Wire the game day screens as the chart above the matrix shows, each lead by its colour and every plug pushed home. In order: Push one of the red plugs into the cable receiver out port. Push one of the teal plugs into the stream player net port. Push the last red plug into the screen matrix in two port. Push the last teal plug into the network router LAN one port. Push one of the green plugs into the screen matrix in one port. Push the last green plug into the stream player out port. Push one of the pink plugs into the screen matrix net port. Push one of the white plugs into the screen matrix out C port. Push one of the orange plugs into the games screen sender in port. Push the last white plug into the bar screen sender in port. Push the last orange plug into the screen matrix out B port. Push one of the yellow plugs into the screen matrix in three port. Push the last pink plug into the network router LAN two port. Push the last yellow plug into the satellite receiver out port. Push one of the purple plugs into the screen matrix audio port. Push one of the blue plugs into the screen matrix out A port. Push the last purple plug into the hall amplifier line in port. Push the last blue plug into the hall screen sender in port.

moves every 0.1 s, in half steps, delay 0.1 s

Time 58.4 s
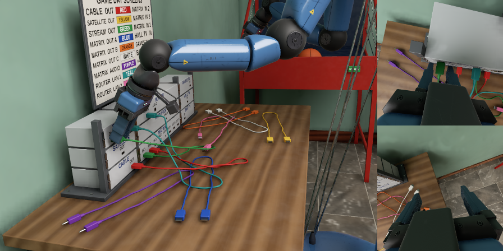C517 R552549678449582527547500588094e627533605 L447574472452586515531501595032e553520483

L508494499
L521484494
L535474489
L547466488500498500495
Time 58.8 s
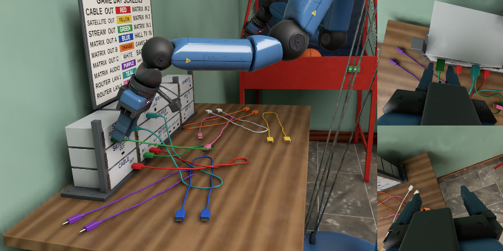C517 R552549678449582527547500588094e627533605 L450572472452586515531501595032e557523483

L568468502500492500500
L582478523500484500500
L577496557500472500500
L565510584502462500500
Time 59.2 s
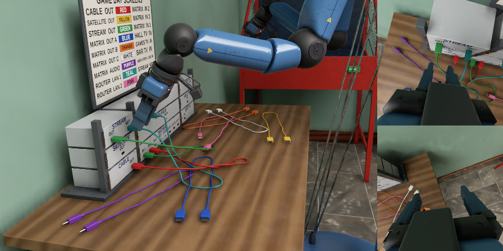C517 R552549678449582527547500588094e627533605 L466566474450586510522501598027e573530489

L558514595502454500500
L558510597500450498500
L558506595500446498500
L558504593500442500500
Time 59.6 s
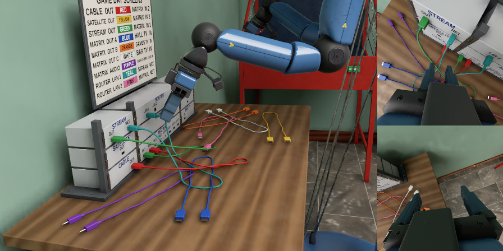C517 R552549678449582527547500588094e627533605 L479568495450586493486501599027e588533496

L558506593502442500500
L556512595502442500500
L556526595502442498500
L554538593502442498500
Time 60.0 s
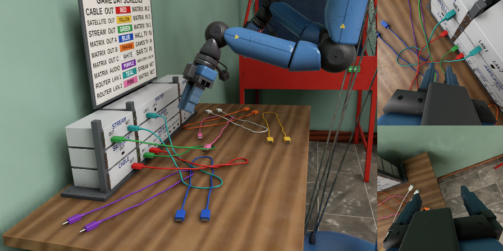C517 R552549678449582527547500588094e627533605 L492570516458586472445500584027e588533501

L551556585502446498500
L546572576502450500500
L541582566502458500500
L534582553502468498500
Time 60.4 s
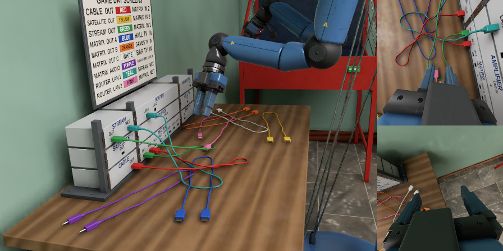C517 R552549678449582527547500588094e627533605 L503584534471586458417500556027e581531510

L521574534502482498500
L511562515502492498500
L506536504
hold
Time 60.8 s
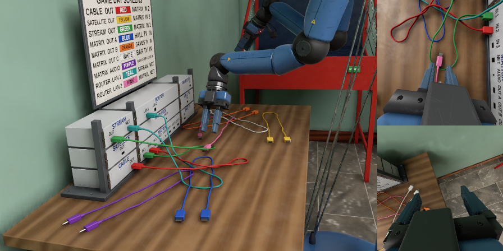C517 R552549678449582527547500588094e627533605 L507599540478586455411501545027e578529515

hold
hold
hold
hold
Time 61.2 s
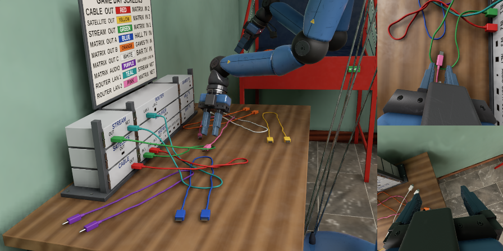C517 R552549678449582527547500588094e627533605 L507599540478587455411500545027e578529514

L495512490
L492526479500502500500
L492530479
L493526483
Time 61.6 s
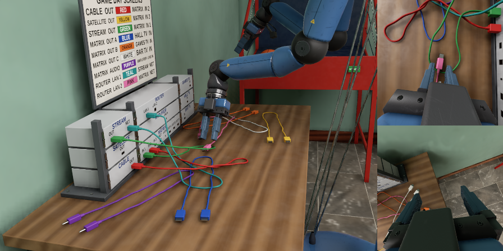C517 R552549678449582527547500588094e627533605 L505604537477587455411500546027e577529514

L495518490
L497512494500500500473
hold
hold
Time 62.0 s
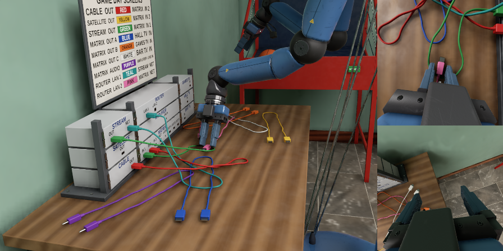C517 R552549678449582527547500588094e627533605 L505607535477587455411501546026e576529514

L500500500
hold
hold
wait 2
L502466500500504500500
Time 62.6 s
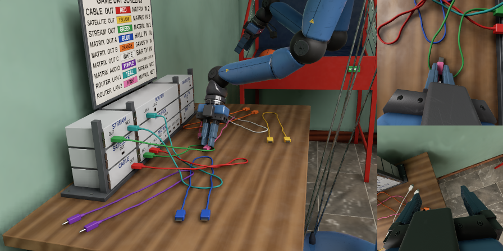C517 R552549678449582527547500588094e627533605 L505607535477587455411500546014e576529514

L500430500500510500500
L496412500500528500500
L492410499500546500500
L484420503500556500500
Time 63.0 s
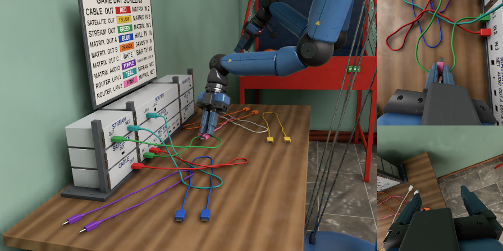C517 R552549678449582527547500588094e627533605 L504592535471587460419500559014e584532507

L471434506498560500500
L457456508498560500500
L447478514500558500500
L447506512500558500500
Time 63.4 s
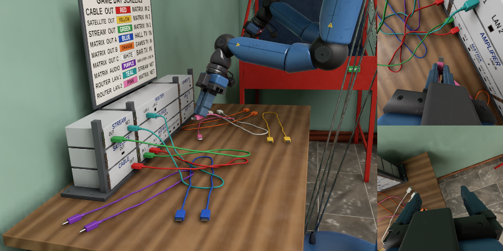C517 R552549678449582527547500588094e627533605 L497580537457587477453501588014e587532504

L453528510500560502500
L465548509502560502500
L475560506502558500500
L473566508500556500500
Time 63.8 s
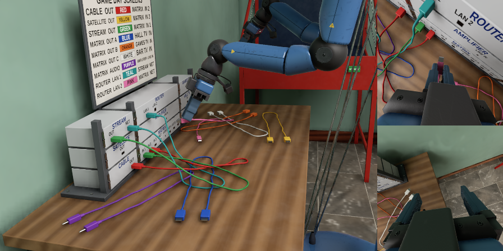C517 R552549678449582527547500588094e627533605 L487587539451587498496500600014e586533502

L465568511500552500500
L457558514500538500500
L453540514500520500500
L471520510500508500500
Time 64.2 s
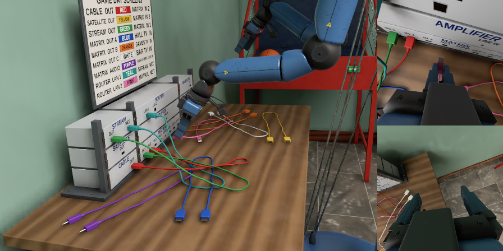C517 R552549678449582527547500588094e627533605 L479600542453587514529500596014e577531504

L492506503
hold
L502498498
hold
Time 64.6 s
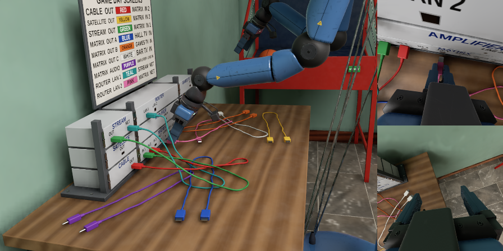C517 R552549678449582527547500588094e627533605 L476602543453587515531500595014e575530505

hold
hold
hold
hold
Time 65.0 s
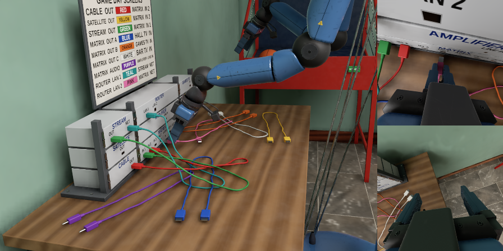C517 R552549678449582527547500588094e627533605 L476602543453587515531500595014e576530505

hold
hold
hold
hold
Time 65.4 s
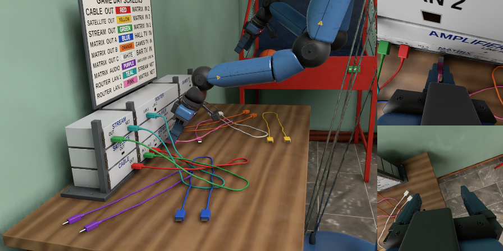C517 R552549678449582527547500588094e627533605 L476602543453587515531500595014e576530505

hold
hold
hold
hold
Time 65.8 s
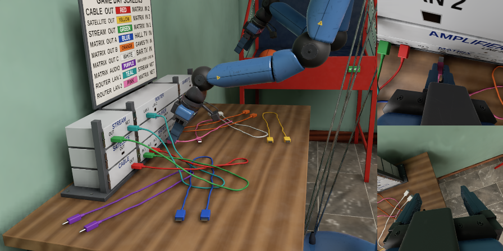C517 R552549678449582527547500588094e627533605 L476602543453587515531500595014e576530505

hold
hold
hold
hold
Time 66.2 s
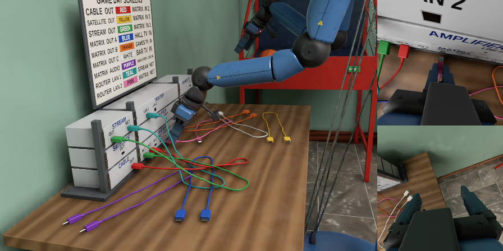C517 R552549678449582527547500588094e627533605 L476602543453587515531500595014e576530505

hold
L492500503504502504500
L483500507505502510500
L484498505505500508500
